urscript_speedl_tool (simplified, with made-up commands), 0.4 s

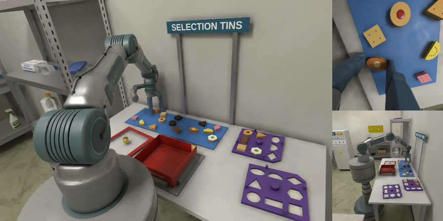R -149 586 1079, -7 100 -4, -88 -8 -46, 54. Base. Camera 611, -5 48 88, 99 11 0

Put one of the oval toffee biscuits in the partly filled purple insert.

speedl(in_tool([0.000, 0.001, 0.001, 0.00, 0.00, 0.00]), a=5)
rq_move(127)
set_base([0.000, 0.000, 0.000])
